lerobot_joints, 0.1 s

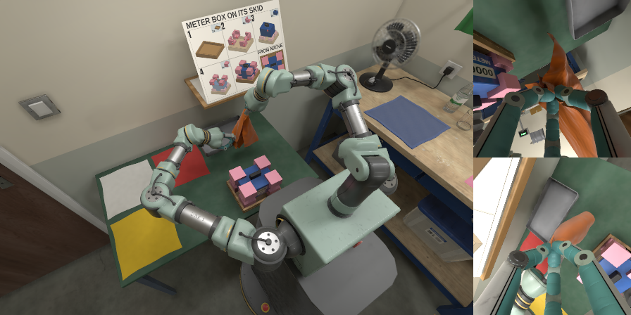R joints 116 17 -84 98 125 -117 -60, 541 -26 361, 51 0 -86, -86 0 -51, 0, tips 0 -7 148, 8 2 149, 1 3 143. L joints 87 40 -87 90 -69 61 20, 553 49 197, 2 -80 -60, 100 2 1, 0, tips 0 12 145, 3 -3 142, -7 -3 143. Torso joints 324. Base. Camera -51 368 993, 51 -29 -81, -50 -87 0
{"right_j1.pos": 116.3, "right_j2.pos": 17.0, "right_j3.pos": -84.3, "right_j4.pos": 97.7, "right_j5.pos": 125.3, "right_j6.pos": -116.9, "right_j7.pos": -60.4, "right_grip.pos": 0, "right_thumb_x.pos": 0.0, "right_thumb_y.pos": -6.9, "right_thumb_z.pos": 148.5, "right_index_x.pos": 8.3, "right_index_y.pos": 2.3, "right_index_z.pos": 149.3, "right_middle_x.pos": 1.0, "right_middle_y.pos": 2.8, "right_middle_z.pos": 143.4, "left_j1.pos": 87.4, "left_j2.pos": 40.1, "left_j3.pos": -86.9, "left_j4.pos": 89.6, "left_j5.pos": -69.0, "left_j6.pos": 61.1, "left_j7.pos": 20.5, "left_grip.pos": 0, "left_thumb_x.pos": 0.0, "left_thumb_y.pos": 11.5, "left_thumb_z.pos": 144.7, "left_index_x.pos": 3.3, "left_index_y.pos": -2.7, "left_index_z.pos": 141.7, "left_middle_x.pos": -7.2, "left_middle_y.pos": -3.2, "left_middle_z.pos": 143.3, "t1.pos": 323.5, "forward.pos": 0.0, "left.pos": 0.0, "turn_left.pos": 0.0}

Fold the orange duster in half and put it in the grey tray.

{"right_j1.pos": 116.8, "right_j2.pos": 16.3, "right_j3.pos": -84.3, "right_j4.pos": 96.4, "right_j5.pos": 126.4, "right_j6.pos": -117.1, "right_j7.pos": -60.8, "right_grip.pos": 30, "right_thumb_x.pos": 0.0, "right_thumb_y.pos": 23.6, "right_thumb_z.pos": 127.1, "right_index_x.pos": -29.0, "right_index_y.pos": -17.2, "right_index_z.pos": 115.7, "right_middle_x.pos": 25.5, "right_middle_y.pos": -14.6, "right_middle_z.pos": 119.6, "left_j1.pos": 86.1, "left_j2.pos": 39.6, "left_j3.pos": -86.1, "left_j4.pos": 87.9, "left_j5.pos": -67.3, "left_j6.pos": 62.4, "left_j7.pos": 18.5, "left_grip.pos": 13, "left_thumb_x.pos": 0.0, "left_thumb_y.pos": -10.5, "left_thumb_z.pos": 130.7, "left_index_x.pos": -17.7, "left_index_y.pos": 9.5, "left_index_z.pos": 122.9, "left_middle_x.pos": 17.4, "left_middle_y.pos": 10.2, "left_middle_z.pos": 123.2, "t1.pos": 323.5, "forward.pos": 0.0, "left.pos": 0.1, "turn_left.pos": 0.0}
